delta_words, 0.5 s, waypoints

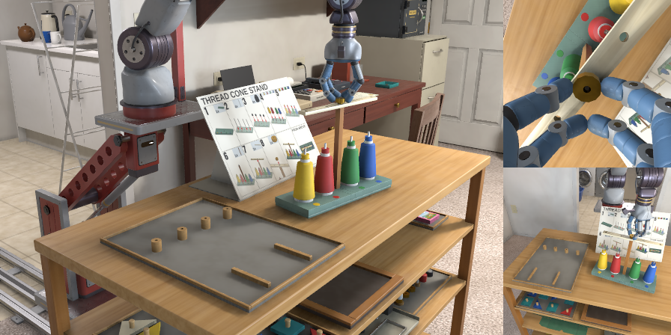R 231 288 1435, 0 100 0, -98 0 18, 23, tips 18 -19 146, 18 20 146, -18 7 143, -18 -7 143. Base. Camera 564, 0 32 95, 100 0 0

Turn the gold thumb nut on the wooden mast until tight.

R left 17 near 6 ccw 58 open 10t500494500i500505500m500515503r500485503 B500500500
